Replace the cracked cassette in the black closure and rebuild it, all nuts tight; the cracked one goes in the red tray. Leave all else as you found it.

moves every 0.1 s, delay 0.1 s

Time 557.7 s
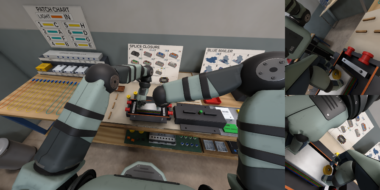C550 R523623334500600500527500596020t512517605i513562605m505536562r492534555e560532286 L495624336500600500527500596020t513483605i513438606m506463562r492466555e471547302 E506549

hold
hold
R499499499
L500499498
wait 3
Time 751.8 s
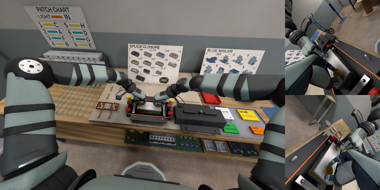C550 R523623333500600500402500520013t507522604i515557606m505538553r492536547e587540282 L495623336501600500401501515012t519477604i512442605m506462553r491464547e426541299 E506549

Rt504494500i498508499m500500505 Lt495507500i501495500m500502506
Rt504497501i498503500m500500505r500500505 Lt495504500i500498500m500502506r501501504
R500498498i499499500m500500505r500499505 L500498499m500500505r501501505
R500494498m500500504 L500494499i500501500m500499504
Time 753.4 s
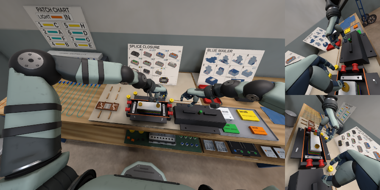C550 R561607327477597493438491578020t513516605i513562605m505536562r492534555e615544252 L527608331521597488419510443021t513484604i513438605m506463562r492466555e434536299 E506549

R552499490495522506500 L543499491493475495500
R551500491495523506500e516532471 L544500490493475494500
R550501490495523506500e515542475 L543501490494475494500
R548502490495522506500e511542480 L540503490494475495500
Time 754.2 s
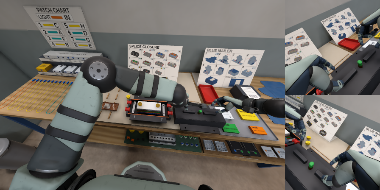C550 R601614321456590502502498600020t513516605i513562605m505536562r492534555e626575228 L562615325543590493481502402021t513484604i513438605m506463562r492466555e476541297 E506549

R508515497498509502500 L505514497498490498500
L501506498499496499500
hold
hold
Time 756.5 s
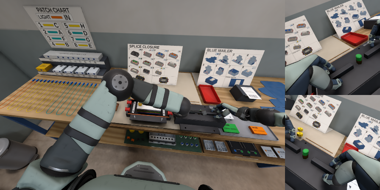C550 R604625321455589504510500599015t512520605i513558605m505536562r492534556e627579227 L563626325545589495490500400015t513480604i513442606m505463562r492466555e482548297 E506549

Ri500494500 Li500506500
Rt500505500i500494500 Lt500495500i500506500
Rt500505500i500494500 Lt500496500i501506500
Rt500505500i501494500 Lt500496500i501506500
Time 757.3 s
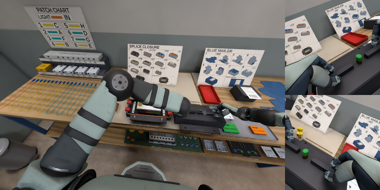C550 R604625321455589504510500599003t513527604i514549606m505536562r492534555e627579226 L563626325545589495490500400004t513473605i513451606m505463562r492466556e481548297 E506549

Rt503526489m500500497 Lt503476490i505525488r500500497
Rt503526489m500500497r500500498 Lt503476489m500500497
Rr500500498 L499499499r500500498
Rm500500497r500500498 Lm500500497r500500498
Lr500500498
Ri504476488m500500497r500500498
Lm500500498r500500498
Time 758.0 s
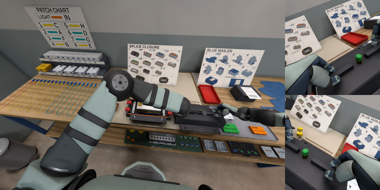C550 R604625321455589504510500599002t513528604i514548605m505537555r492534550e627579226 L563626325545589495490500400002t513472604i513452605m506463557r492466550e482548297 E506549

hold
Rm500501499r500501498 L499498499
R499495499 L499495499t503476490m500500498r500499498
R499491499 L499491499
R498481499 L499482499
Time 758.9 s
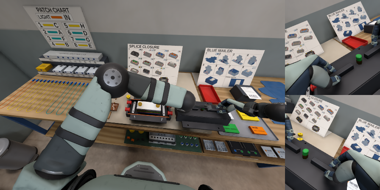C550 R604613321455589504510500599002t513528604i513548605m506538553r492536547e627577227 L563614325545589495490500400003t513472604i513452605m506462553r492464547e479543295 E506549

R491470500 L491469500
R479477503 L479478502
R467487505 L467487504
R457494506 L457493507e463494511
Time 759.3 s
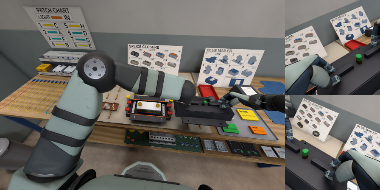C550 R596602323455589504510500599002t513528604i513548605m506538553r492536547e626569231 L555603326545589496491500400003t513472604i513452605m506462553r492464547e470534294 E506549

R453497507 L453497507
R452498507501499500500 L453499507
R453499507e494481520 L453499507500499500500
R453499506 L453499506
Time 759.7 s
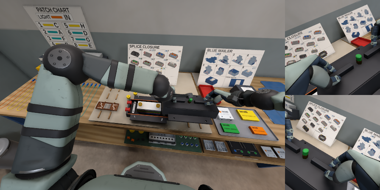C550 R577602326455589504509500600002t513528604i513548605m506538553r492536547e625561236 L537603329545589496491500400003t513472604i513452605m506462553r492464547e452532297 E506549

R452498506 L453499506
R452498507 L453498507
R452498507 L452498507
R452498507 L452499507e453509495
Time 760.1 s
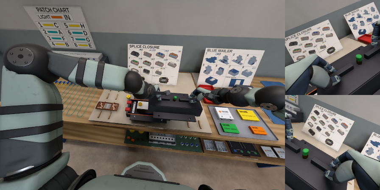C550 R560602328455589504509500600002t513528604i513548605m506538553r492536547e621553244 L520602332545589496491500400003t513472604i513452605m506462553r492464547e438532297 E506549

R453498507 L453499507e454512493
R453499507 L453499507501500501500e455513489
R454500507 L454500507
R459503506 L459504505500500500500
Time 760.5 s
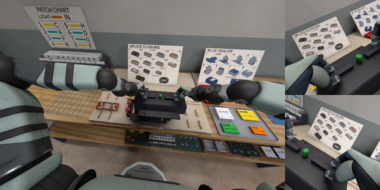C550 R541602331455589504509500600002t513528604i513548605m506538553r492536547e612542258 L501603335545589496491500400003t513472604i513452605m506462553r492464547e418536293 E506549

R467508505 L466508504
R480515502501499500500 L480515502
R492518500 L492518501
R500515499500500500500 L500515499
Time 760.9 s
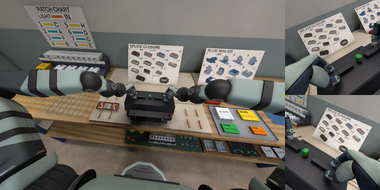C550 R529608333455589504508500600002t513528604i513548605m506538553r492536547e602539270 L489608336546589496491500400003t513472604i513452605m506462553r492464547e406544289 E506549

R501509499 L501509499
R500504498 L500503498
hold
hold
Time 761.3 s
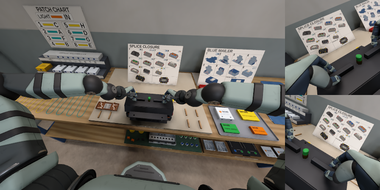C550 R529611333455589504508500600002t513528604i513548605m506538553r492536547e601540271 L489611336545589496491500400003t513472604i513452605m506462553r492464547e405545289 E506549

L500499499
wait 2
R501499499 L501499499
hold
L501499498
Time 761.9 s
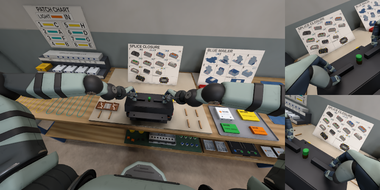C550 R529611333455589504508500600002t513528604i513548605m506538553r492536547e601540271 L489611336545589496491500400003t513472604i513452605m506462553r492464547e405545290 E506549

hold
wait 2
R501498499 L501499499
R502499499 L501499500
R502499499 L502499500
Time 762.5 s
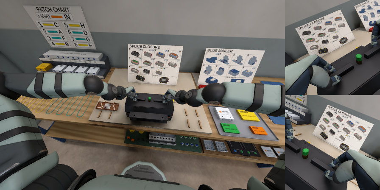C550 R529611333455589504508500600002t513528604i513548605m506538553r492536547e602540271 L489611336545589496491500400003t513472604i513452605m506462553r492464547e405545290 E506549

R501499499
L501498499
L500498499
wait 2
R500500499 L500500499
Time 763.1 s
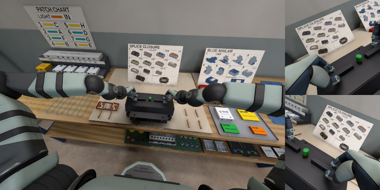C550 R530611333455589504508500600002t513528604i513548605m506538553r492536547e602540270 L490611337545589496491500400003t513472604i513452605m506462553r492464547e406545290 E506549

R500501499 L500501499
R500502499 L500502499
R500503499 L500503499
R500504498 L500504498
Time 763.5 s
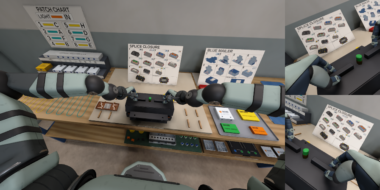C550 R530612333455589504508500600002t513528604i513548605m506538553r492536547e602541271 L490612337545589496491500400003t513472604i513452605m506462553r492464547e406545290 E506549

R500505498 L500505498
R500505498e501506504 L500505498
R500504499e501506504 L500505499
R500504499e500505504 L500504499
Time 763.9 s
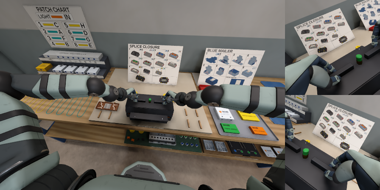C550 R530614333455589504509500600002t513528604i513548605m506538553r492536547e602542272 L490615337545589496491500400003t513472604i513452605m506462553r492464547e406546291 E506549

R500504499 L499504499
R500504499 L499504499
R500504498 L500504499
R500504499 L500504499
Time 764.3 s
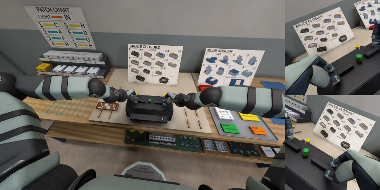C550 R530617333455589504508500600002t513528604i513548605m506538553r492536547e602544272 L490617337545589496491500400003t513472604i513452605m506462553r492464547e406547292 E506549

R500504499 L500503499
L500501499
R500499499 L500499499
hold
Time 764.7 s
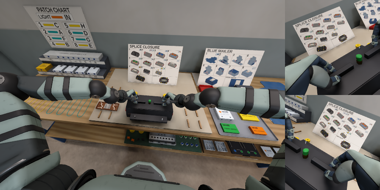C550 R530618334455589504509500600002t513528604i513548605m506538553r492536547e603545273 L490618337546589496491500400003t513472604i513452605m506462553r492464547e406548293 E506549

R500499499
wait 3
R500500499 L500500498
R500501499
hold
L500501499
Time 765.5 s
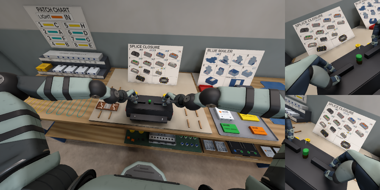C550 R530618334455589504508500600002t513528604i513548605m506538553r492536547e602544273 L490618337545589496491500400003t513472604i513452605m506462553r492464547e406548292 E506549

hold
hold
R500499499 L500499499
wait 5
R500499499 L500499499
hold
Rt504524490i504477489 Lt504477490i505523489
Rt502512496i502489496 Lt502488497i502511496
Rt499500500i499500500 Lt499500500i500500501
Rt500499500i499500500 Lt500501500i500499500
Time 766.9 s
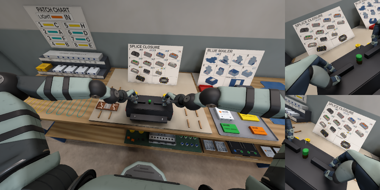C550 R530617334455589504508500600003t513528604i514549606m506538552r492536547e602544273 L490618337545589496491500400004t513473604i513451606m506462553r492464547e406548292 E506549

Ri500501500
R500500499t500500499 Lt500500499i500500499
Rt500499500i500501500 Lt500501499i500499499
Rt500495499i499505499m500500501r500500501 Lt500505500i499494500m500500501r500500501
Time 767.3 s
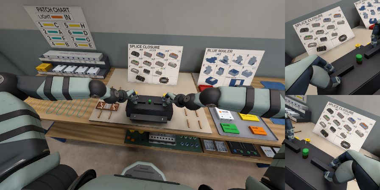C550 R530617334455589504508500600006t513525604i513551606m506538552r492536547e602544273 L490618337545589496491500400007t513475604i513450605m506462553r492464547e406548292 E506549

Rt500491500i499509499m500499504r500499504 Lt500509500i499489499m500502503r500501504
Rt500490500i500511500r500499504 Lt500510501i500488500m500501506r500502506
Rt500490500i500511500m500499506r500499505 Lt500510500i500489500m500501503r500502506
Rt500494500i500508500m500500505r500499505 Lt500506500m499500505r500501504
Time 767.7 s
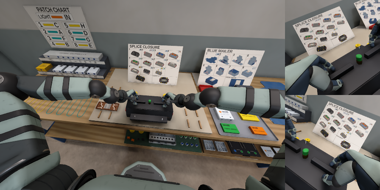C550 R530618334455589504508500600019t513517604i513561605m506537556r492535551e602544273 L490618337545589496491500400020t513484604i513438605m506463557r492466551e406548292 E506549

Rm500500505 Lt500503500m499500505r500500503
Lm500500504
hold
R500497499 L500498499
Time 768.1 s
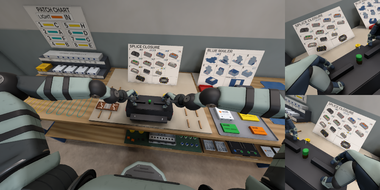C550 R530618334455589504508500600027t513512604i513567605m506536562r492534555e602544273 L490618337545589496491500400027t513488604i513434605m505463562r492466555e406548292 E506549

R500495499 L500495499
R501490500500499499500 L498489501501502501500
R504485503501496498500 L496484504501504502500
R512485511502490494500 L490484513503511505500
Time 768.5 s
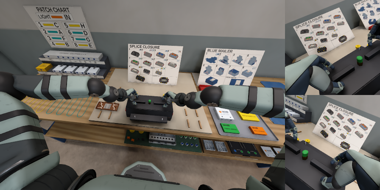C550 R531614334456590503506499600027t513512604i513567605m506536562r492534555e603543271 L489614338544590495488500401027t513488604i513434605m505463562r492466555e405546291 E506549

R521489520503482490500 L483488524506519509500
R528495527504476487500 L478495533507525513500
R531499530505472485500 L475499538508528514500
R529507528506471484500 L477507534509530514500
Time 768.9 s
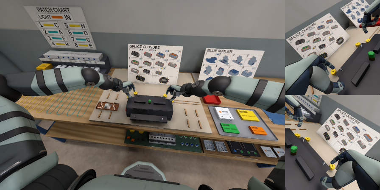C550 R540611343469595498480496598027t513512604i513567605m506536562r492534555e604543270 L482612348530595492461504408027t513488604i513434605m505463562r492466555e404547290 E506549

R523516522506470484500 L481517527509531515500
R516526514505472485500 L487527518509529514500
R509533508505476487500 L493534510508526512500
R505531504504483490500 L497533504506519509500
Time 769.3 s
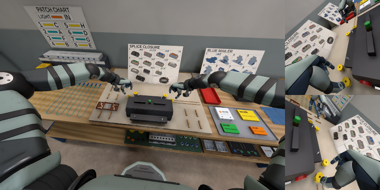C550 R549620352492600497441498581027t513512604i513567605m506536562r492534555e600545275 L474620359508600496426503433027t513488604i513434605m505463562r492466555e408548294 E506549

R502522501502490494500 L499524501504511506500e508512510
R500511499501495498500 L499512499
R500504498 L499504498501501501500
hold
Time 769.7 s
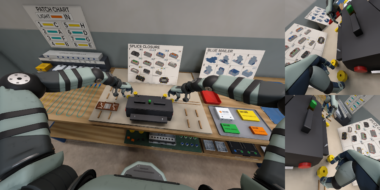C550 R550628352500600500431500572027t513512604i513567605m506536562r492534555e598548279 L473629360500600500417500444027t513488604i513434605m505463562r492466555e411552297 E506549

hold
R500500499t500501500 Lt500499500
R500503499t500503500i500496500 L500503500500499500500i500501500
R500506499500501500500t500507500i500494500 L500506499500498500500t501493499i501507499
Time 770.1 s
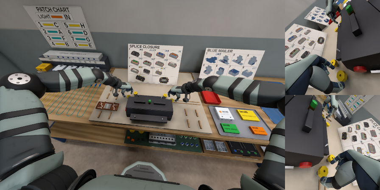C550 R550629353500600500431500572026t513513604i513566605m506536562r492534555e598548280 L473629360500600500417500444027t513488604i513434605m505463562r492466555e411552298 E506549

R500509499t500501500i500499500 L500509499500498500500t500499500i500501500
R500511499t500502500i500498500 L500511499t500497500i500503500
R500510499t500499500i500501500 L500511499t500488498i501511498m500500498r500500499
R500507499 L500508499t500498500i500503500m500500501r500500501
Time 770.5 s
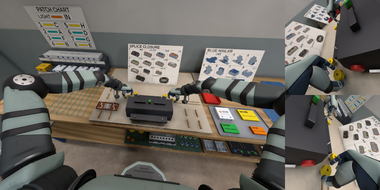C550 R550633353500600499431500573021t513516604i513563605m506536562r492534555e598550281 L473633360500600500418500443021t513484604i513438605m505463562r492466555e411554298 E506549

R500503499 Lt500503501i500497501m500500501
Li499494501r500500501
hold
Lt500501500i500499500
Rt500501500i500499500 Lt500496500i500503500
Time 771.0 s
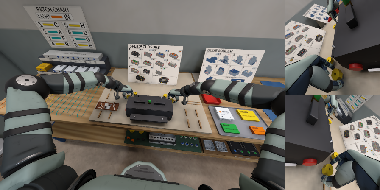C550 R550634353500600500431500573022t513515604i513564605m506536562r492534555e598551281 L473635360500600500418500443022t513484605i513436606m505463562r492466556e412555299 E506549

Rt500505500i500495500 Lt500493500i500506500
hold
Ri500495500 Lt500494500i500506500
Rt500503500i500495500 Lt500499500i500502500
Rt500503500i500495500 Lt500494498i501507498m500500499r500500499
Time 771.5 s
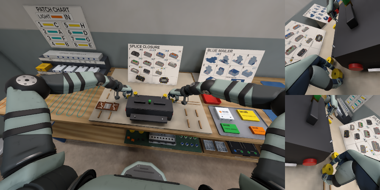C550 R550634353500600500431500573016t513520604i513559605m506536562r492534555e598551281 L473635360500600500418500443014t513479605i512441606m506463562r492466556e412555299 E506549

Rt500501500i500498500 Lt501488497i502512497m500500497r500500497
Rt500507498i501493498m500500499r500500499 Lt501485496i502515496
Rt501512497i502488496m500500497r500500497 Lt501485496i502514496m500500497
Rt501514497i502487496 Li502514496m500500497r500500498
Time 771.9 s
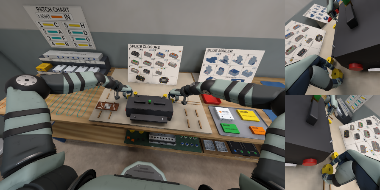C550 R550634353500600500431500573014t513520604i513557605m506536562r492534555e598551281 L473635360500600500418500443012t513478605i513443605m506463560r492466553e412555299 E506549

Rt501514496i502487496m500500497 Lt501485496r500500498
Rm500500497r500500498 Lm500500497r500500498
Rr500500498
Rt501514497m500500497r500500498 Lt502485496m500500498r500500498
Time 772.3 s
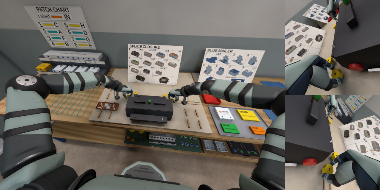C550 R550634353500600500431500573013t513521604i513556605m506536558r492534552e598551281 L473635360500600500418500443012t513478605i513443605m506463557r492466551e412555299 E506549

Lm500500498
Rm500500498r500500498
Li501514496m500499498r500499498
Rm500501498r500501498
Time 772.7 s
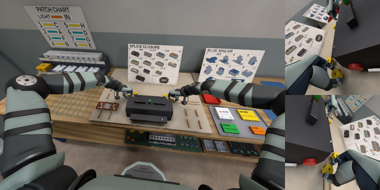C550 R550634353500600500431500573013t513521604i513556605m506536555r492534549e598551281 L473635360500600500418500443012t513478605i513443605m506463554r492466549e412555299 E506549

R500498499 L499498499
R500493499e501501500 L499492498
R499486498500499500500 L500484497r500499499
R498474495500493500500t501514496r499501499 L502470495500501500500
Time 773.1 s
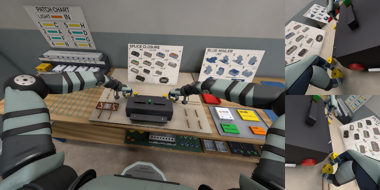C550 R550632352500600499431500572013t513521604i513556605m506537553r492535548e598550280 L473632359500600500418500443013t513478605i512443605m506462553r492465548e411553298 E506549

R496462492501487500500 L503459491500503500500
R494454488501480500500 L504453485500504500500
R490455482500476500500 L506456479500505500500
R484468472499474500500 L510469468500505500500
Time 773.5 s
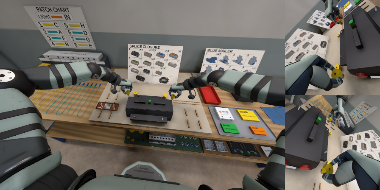C550 R548617349500600500417499556013t513521604i513556605m506537553r491536547e598544277 L474617355500600500416500446013t513478605i512443605m506462553r492464547e410546294 E506549

R478483462499474500500 L514484457500505500500e489492487
R474494455500474500500 L515494450499505500500
R472497452500474500500e501494494 L516498448499505500500
R472499451500474500500 L517500446500505500500
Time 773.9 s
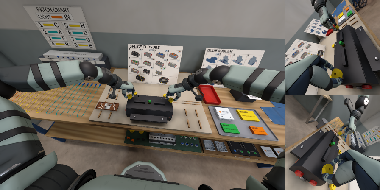C550 R539611333500600500402500521013t513521604i513556605m506537553r491536547e598538273 L480611338500600500412500452013t513478605i512443605m506462553r492464547e406541288 E506549

R473500453500475501500 L517500448500505500500
R478501461499479501500 L514500457500504500500
R484501472499485500500 L510501469500503500500
R491501485500492500500 L505501484
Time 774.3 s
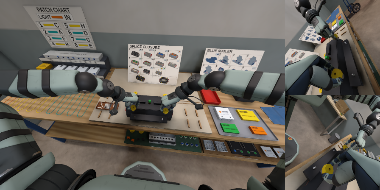C550 R529611316500600500401500489013t513521604i513556605m506537553r491536547e597535272 L487611319500600501409500458013t513478605i512443605m506462553r492464547e404539284 E506549

R497500494
L500500499499500499500
hold
hold
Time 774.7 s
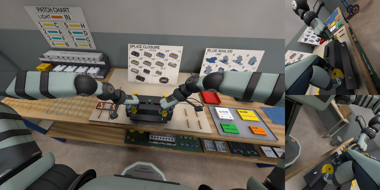C550 R528611313500600500401500484013t513521604i513556605m506537553r491536547e596534271 L487611316500600500409500459013t513478605i512443605m506462553r492464547e404538284 E506549

R500500499
R500501499 L500501499
R500503499 L501503499
R500504499 L501504498
R500505499 L500505498
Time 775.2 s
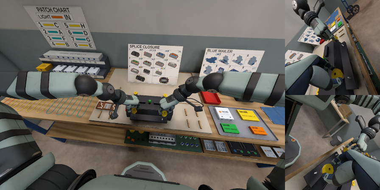C550 R528612313500600500401500484013t513521604i513556605m506537553r491536547e596535272 L487612316500600500409500459013t513478605i512443605m506462553r492464547e404539284 E506549

R500505498 L500505498
R500506498 L500505498
R500506499 L500505498
R500505499 L500505498t500485496
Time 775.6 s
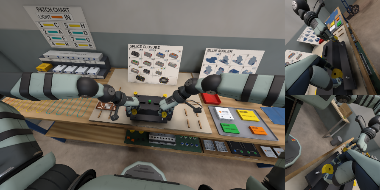C550 R528614313500600500401500484013t513521604i513556605m506537553r491536547e596535272 L488614316500600500409500459013t513478605i512443605m506462553r492464547e404539285 E506549

R500505499 L500505498
R500505498 L500505498
R500505498 L500505498
R499505498 L500505498
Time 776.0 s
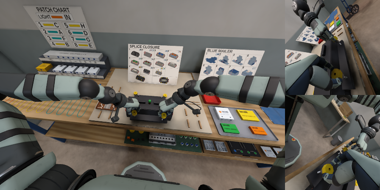C550 R528617313500600500401500484013t513521604i513556605m506537553r491536547e596536273 L488617316500600500409500459013t512478605i512443605m506462553r492464547e404540286 E506549

R499504499 L500504498
R499503499 L501503499
R499502500 L501502500
R499502499 L501502500
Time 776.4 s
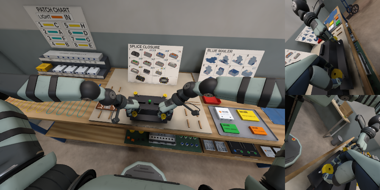C550 R528619313500600500401500484013t513521604i513556605m506537553r491536547e595537274 L488619315500600499409500459013t512478605i512443605m506462553r492464547e405541287 E506549

R499502499 L500502500
R500502499 L500502499
R500503499 L500503499
R500504499 L500504498
